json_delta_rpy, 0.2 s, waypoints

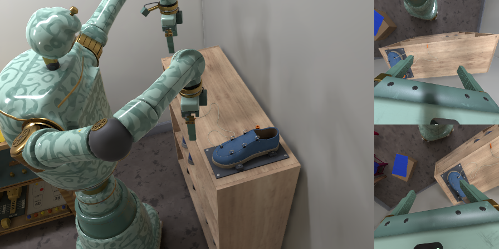R 465 -90 310, 0 0 -100, 0 100 0, 110. L 371 300 355, 0 0 -100, 0 100 0, 110. Base. Camera 554 -808 1016, -11 70 -70, 99 6 -9

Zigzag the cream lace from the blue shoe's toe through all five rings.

{"right": {"position": {"x": 0.4, "y": -0.4, "z": -0.2}}, "left": {"position": {"x": 0.7, "y": -0.4, "z": -0.2}}, "base": {"forward": 23.2, "left": 7.2, "turn_left": -1.3}}
